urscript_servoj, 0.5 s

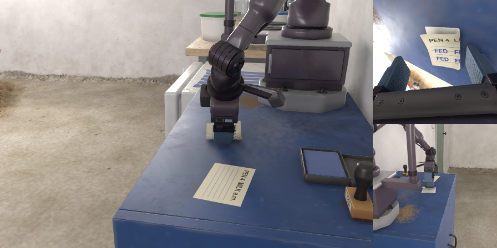R joints -1 67 -32 89 15 63 51, 315 -178 944, -57 -6 -82, 81 9 -57, 94. Camera 1066 -98 1220, -91 -20 -36, -21 98 -1
servoj([-0.0197, 1.1653, -0.5652, 1.5504, 0.2702, 1.0978, 0.8864])
rq_move(0)

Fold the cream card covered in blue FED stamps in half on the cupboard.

servoj([-0.0381, 1.0413, -0.5483, 1.7092, 0.3183, 0.9323, 0.8494])
